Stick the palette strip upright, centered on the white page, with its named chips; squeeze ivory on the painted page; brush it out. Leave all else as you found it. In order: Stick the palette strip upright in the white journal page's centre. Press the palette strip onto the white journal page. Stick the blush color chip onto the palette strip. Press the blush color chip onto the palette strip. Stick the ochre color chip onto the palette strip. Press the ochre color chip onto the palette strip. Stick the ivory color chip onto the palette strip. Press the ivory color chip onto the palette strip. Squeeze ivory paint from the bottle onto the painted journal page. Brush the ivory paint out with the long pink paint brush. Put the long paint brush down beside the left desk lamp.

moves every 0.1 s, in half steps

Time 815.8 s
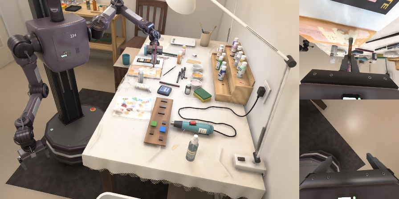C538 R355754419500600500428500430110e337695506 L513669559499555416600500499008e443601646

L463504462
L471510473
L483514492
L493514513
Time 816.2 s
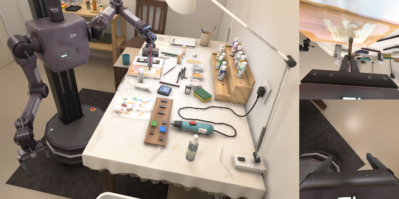C538 R355754419500600500428500431110e337695506 L507671554499555416600500499008e442602646

L497508526
L497504532
L498504536
L500504537
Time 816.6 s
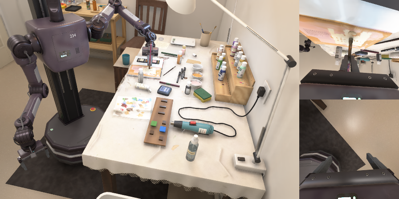C538 R354754419500600500428500431110e337695506 L507671559499554416600500499008e440600647

L501504535
L499504535
L497502522
L499498506
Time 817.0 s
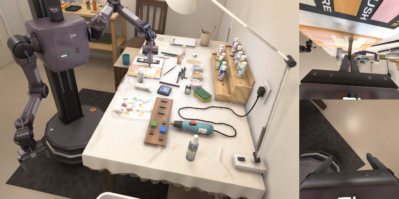C538 R355754419500600500428500431110e337695506 L507671565499554416600500499008e437599647

L507490485
L518486465
L526490446
L533496433
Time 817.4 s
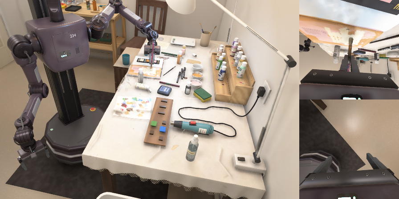C538 R355754419500600500428500430110e337695506 L511669559499555416600500499008e442601646

L535500430
L533502431
L527504442
L521508457
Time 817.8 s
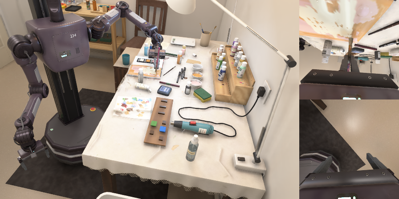C538 R355754419500600500428500431110e337695506 L519670544498555416600501499008e455606642

L509512486
L502512511
L498508528
L496504536
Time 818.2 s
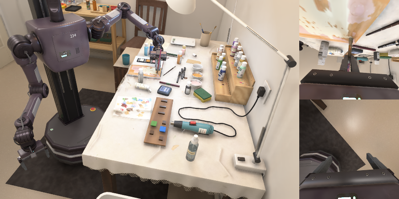C538 R354754419500600500428500431110e337695506 L521671544499554416600500499008e456607641

L498504540
L498504540
L498504538
L498504538
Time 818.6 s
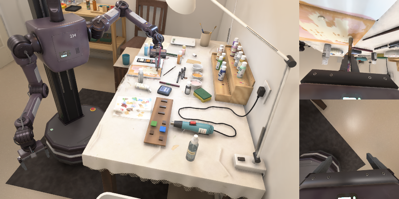C538 R355754419500600500428500431110e337695506 L521671552499554416600500499008e452605643

L498504540
L498504540
L498504540
L498504538
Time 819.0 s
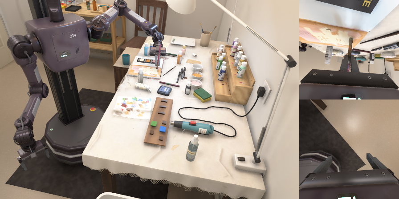C538 R354754419500600500428500431110e337695506 L521671560499554416600500499008e449603644

L497504524
hold
hold
L490496498
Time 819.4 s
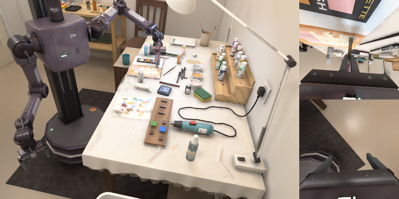C538 R355754419500600500428500431110e337695506 L521671563499554416600500499008e449602644

L478488495
L469486491
L462494494
L467504501
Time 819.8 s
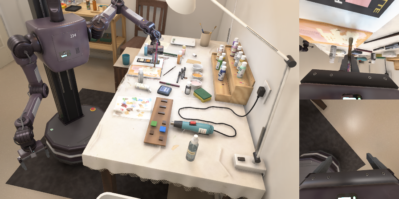C538 R355754419500600500428500430110e337695506 L515670562499555416600500499008e444600645

L476508507
L483510513
L483510513
L481508512
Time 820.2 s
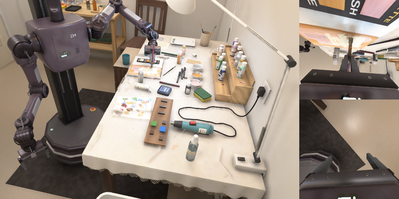C538 R355754419500600500428500431110e337695506 L511671564499554416600500499008e441599646

L478504510
L474504509
L468504507
L466504505
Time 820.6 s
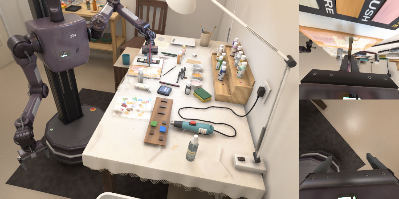C538 R355754419500600500428500431110e337695506 L506672566499554416600500499008e436597647

L464502505
L462500504
L462500504
L462500504
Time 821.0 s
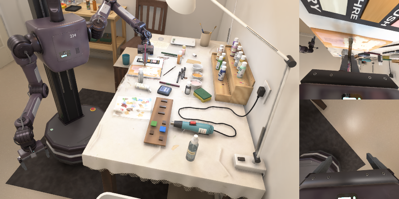C538 R355754419500600500428500430110e337695506 L498672567499555416600500499008e430595647

L462500504
L464502505
L468502506
L479500504
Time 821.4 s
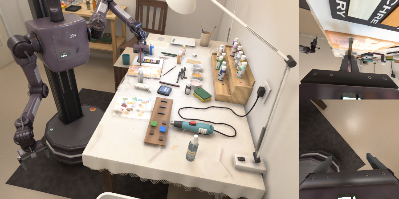C538 R355754419500600500428500431110e337695506 L491672568499554416600500499008e424593647

hold
L498502500
hold
hold
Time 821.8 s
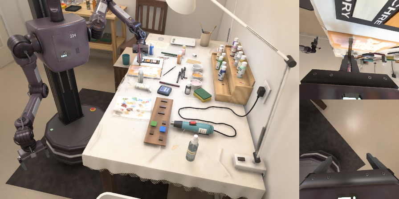C538 R355754419500600500428500431110e337695506 L490672568499554416600500499008e423592647

hold
hold
L500484500
L506464501
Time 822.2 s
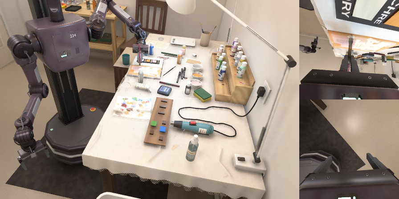C538 R355754419500600500428500431110e337695506 L490671568499554416600500499008e423592647

L523446509502504498500
L543440519506510499500
L552454536512520501500
L554472552517528497500
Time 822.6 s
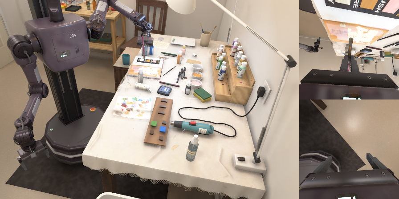C538 R354754419500600500428500431110e337695506 L498659573492559420600500491008e427588644

L553484558517530495500
L547492559517530495500
L544498561520530494500
L544500561520532494500
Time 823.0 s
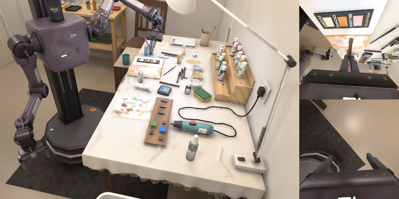C538 R355754419500600500428500430110e337695506 L510657586477570432595500468008e444577633

L542502560518532494500
L542504560516530491500
L542504562517530489500
L542504562517530489500
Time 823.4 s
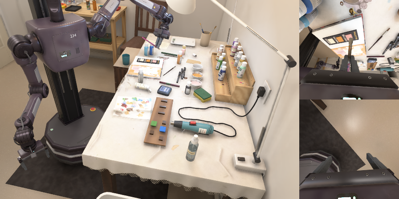C538 R355754419500600500428500431110e337695506 L520657600467579449584500446008e459572617

L544504562517530487500
L544504562515530487500
L544502562515530487500
L546502563514532484500
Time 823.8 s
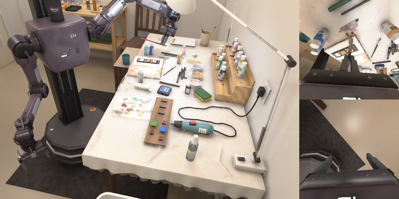C538 R355754419500600500428500431110e337695506 L531657613465588467569500428008e470574607

L546502561512532484500
L546502561512530484500
L548504561512530482500
L548502561510530482500
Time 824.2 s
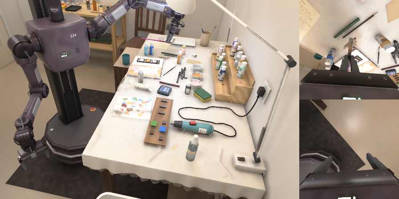C538 R355754419500600500428500431110e337695506 L542658627470594483549500413008e477582604

L547502559508530481500
L547502557508528481500
L543502550506526483500
L534500542505522487500
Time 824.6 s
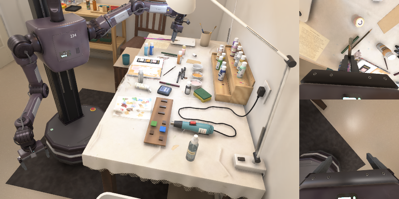C538 R355754419500600500428500431110e337695506 L553658639480598494529500404008e482592607

L524500530504514491500
L513500517502510492500
L503500507
hold
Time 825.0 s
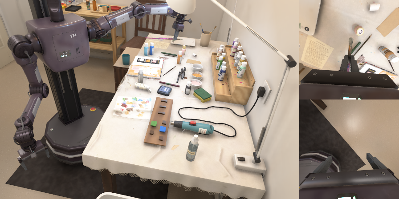C538 R355754419500600500428500431110e337695506 L557658644485599497521500402008e483597609

L496500499
hold
hold
hold
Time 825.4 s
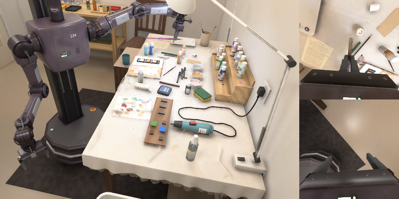C538 R355754419500600500428500431110e337695506 L557658644485599497521500402008e483597609

hold
L494500499
hold
hold
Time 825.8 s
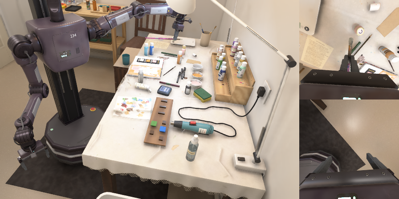C538 R355754419500600500428500431110e337695506 L557658644485599497521500402008e483597609

hold
B502503500
B506511500
B513523500
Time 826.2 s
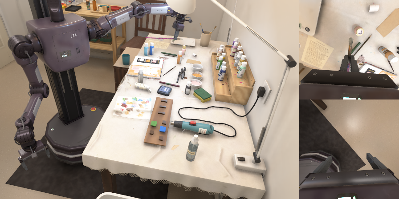C538 R356755419500600500428500431110e339695507 L558657644485599497521500402008e485597609

B519535499
B524544499
B528550499
B530552500
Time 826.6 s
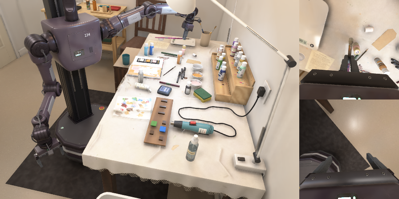C538 R376754425500600500428500431110e359695512 L579658650485599497521500402008e505597614

B529552499
B527549499
B524544499
B520535500
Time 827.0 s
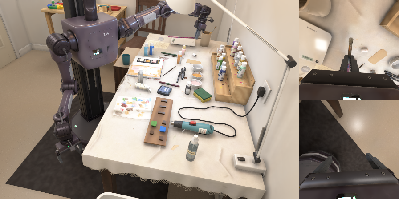C538 R400754431500600500428500431110e383695519 L604659656485599497521500402008e529597620

B514524500
B507513500
hold
hold
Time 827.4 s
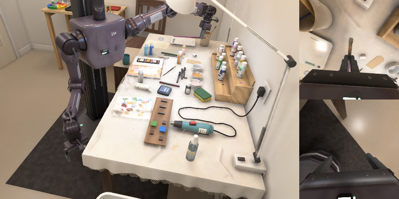C538 R408754433500600500428500431110e391695521 L612658658485599497521500402008e537596622

hold
hold
hold
hold
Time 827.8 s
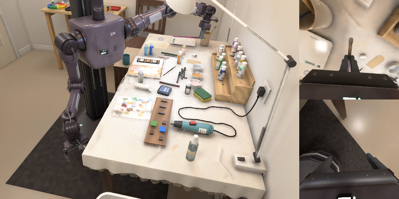C538 R408754433500600500428500431110e391695521 L611658657485599497521500402008e537597622

hold
hold
L496516499500504498500
L498536500501508494500
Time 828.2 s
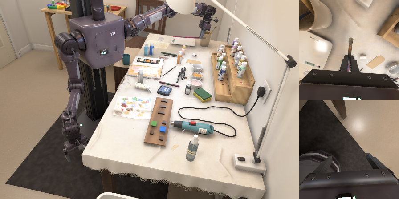C538 R408754433500600500428500431110e391695521 L611660657485599497520500402008e537596622

L502560500502514492500
L504578501500516490500
L508584502500514490500
L514578501
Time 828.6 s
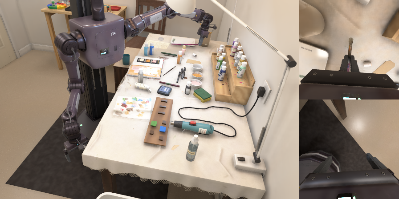C538 R408754433500600500428500431110e391695521 L613675658492600499509500400008e538598622

L512560500501504496500
L508544502
L504528501
L500520502500500500518
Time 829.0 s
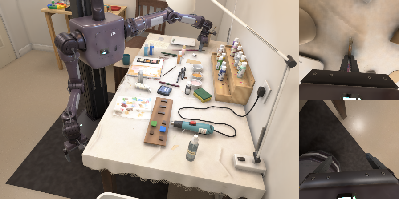C538 R408754433500600500428500431110e391695521 L615686658493600500507500400008e540607623

L498510500
L496502499
hold
hold
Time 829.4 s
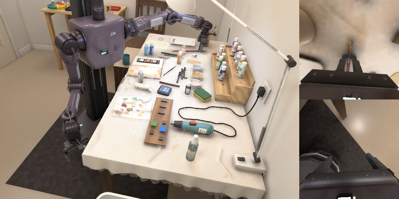C538 R408754433500600500428500431110e391695521 L615687658493600500507500400026e540608623

hold
hold
hold
hold
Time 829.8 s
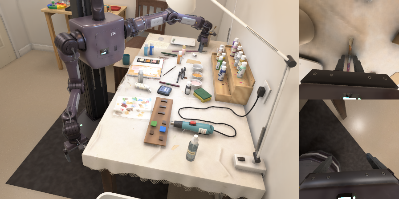C538 R408754433500600500428500431110e391695521 L615687658493600500507500400026e540608623

L496482499
L494462499500498500534
L488434500500498502500
L482416500499498504500
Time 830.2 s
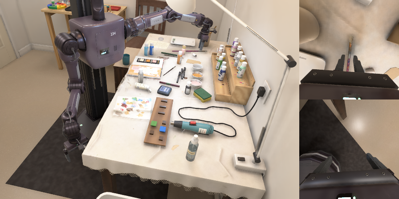C538 R408754433500600500428500431110e391695521 L615679658492600499508500400030e539603622

L480416500499496506500
L477428501500494508500
L483448503500494508500
L488468500
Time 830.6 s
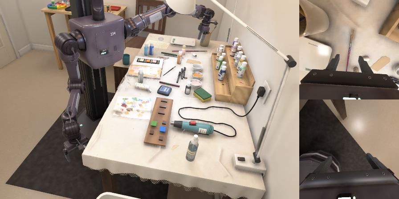C538 R408754433500600500428500431110e391695521 L611663658487599499512500401060e537596622

L492488500
hold
L496500499
hold
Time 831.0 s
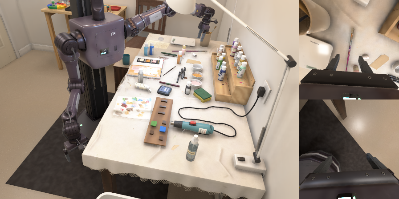C538 R408754433500600500428500431110e391695521 L611661658487599499512500401060e536595622

hold
hold
hold
hold
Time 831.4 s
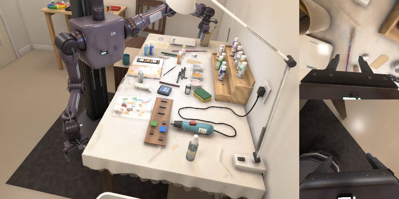C538 R408754433500600500428500431110e391695521 L611661658487599499512500401060e536595622

hold
hold
hold
hold
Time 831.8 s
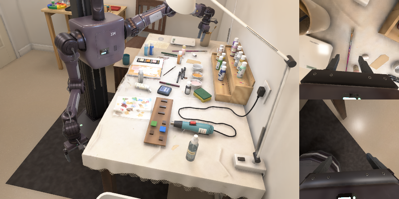C538 R408754433500600500428500431110e391695521 L611661658487599499512500401060e536595622

hold
hold
hold
hold
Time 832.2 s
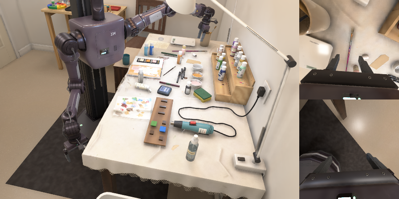C538 R408754433500600500428500431110e391695521 L611661658487599499512500401060e536595622

done
